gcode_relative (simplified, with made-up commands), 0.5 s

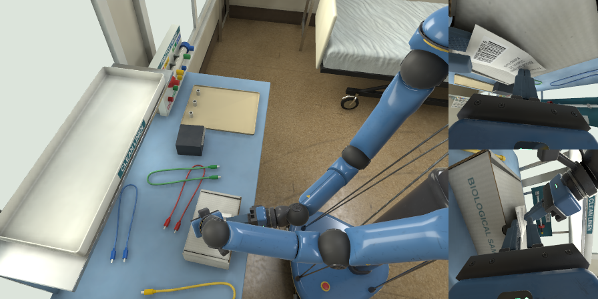R 597 61 956, 98 6 -20, 21 -4 98, 17. L 692 41 951, 23 -51 -83, 92 40 1, 0. Base. Camera 622 399 1860, 0 -58 -81, -100 0 1

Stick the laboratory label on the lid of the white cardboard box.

T1 G91 G1 X2.3 Y-0.9 Z-0.4
T2 G91 G1 X0.0 Y0.0 Z0.0 A0.0 B0.0 C0.0 S5.2
